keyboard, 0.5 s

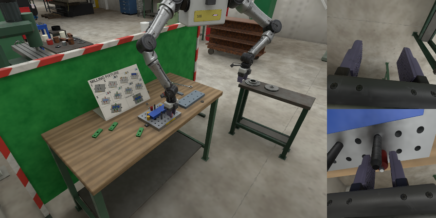R 49 800 1109, 1 100 0, 67 -1 74, 28. L 622 699 1424, 0 100 0, 72 0 69, 62. Base. Camera 1739, 0 57 82, 100 1 0

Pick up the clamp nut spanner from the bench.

R> r68
